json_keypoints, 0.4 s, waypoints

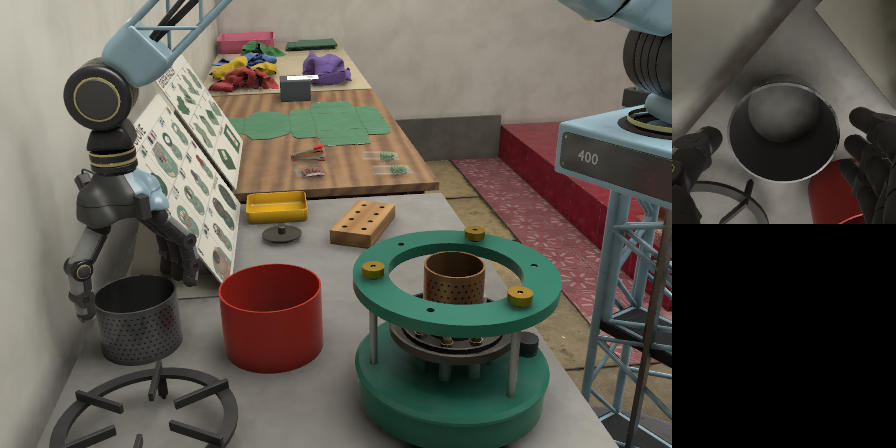R 797 -317 98, 0 0 -100, -96 -28 0, 126, tips 0 -76 176, 30 73 178, 0 74 178, -30 73 178. Base. Camera 966 553 540, -46 -79 -39, -86 51 -3
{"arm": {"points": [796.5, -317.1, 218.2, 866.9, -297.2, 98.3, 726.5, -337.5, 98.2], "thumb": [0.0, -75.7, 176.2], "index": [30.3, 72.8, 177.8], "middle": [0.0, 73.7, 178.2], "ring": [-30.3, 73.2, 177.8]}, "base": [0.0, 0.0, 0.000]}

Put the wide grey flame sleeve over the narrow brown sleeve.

{"arm": {"points": [795.6, -317.8, 212.1, 860.6, -299.6, 92.2, 731.2, -336.6, 92.0], "thumb": [0.0, -76.4, 176.2], "index": [30.3, 60.3, 177.8], "middle": [0.0, 68.7, 178.1], "ring": [-30.3, 55.6, 177.8]}}
